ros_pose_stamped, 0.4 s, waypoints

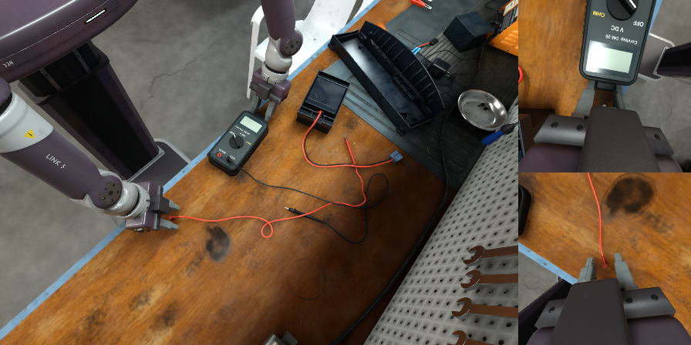R 439 -84 32, 24 24 -94, 70 -72 0, 36. L 395 289 23, 5 -34 -94, -99 -15 0, 36. Camera 672 -90 693, -22 33 -92, 74 66 6
right_pose: {position: {x: 0.4387, y: -0.0841, z: 0.0322}, orientation: {x: -0.913, y: -0.371, z: -0.159, w: 0.065}}
right_gripper: {position: 0.0362}
left_pose: {position: {x: 0.3952, y: 0.2894, z: 0.0233}, orientation: {x: 0.747, y: -0.641, z: 0.132, w: 0.115}}
left_gripper: {position: 0.0357}

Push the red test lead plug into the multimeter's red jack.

right_pose: {position: {x: 0.4379, y: -0.0847, z: 0.0324}, orientation: {x: -0.913, y: -0.371, z: -0.159, w: 0.065}}
right_gripper: {position: 0.0002}
left_pose: {position: {x: 0.3950, y: 0.2892, z: 0.0232}, orientation: {x: 0.747, y: -0.641, z: 0.132, w: 0.115}}
left_gripper: {position: 0.0004}
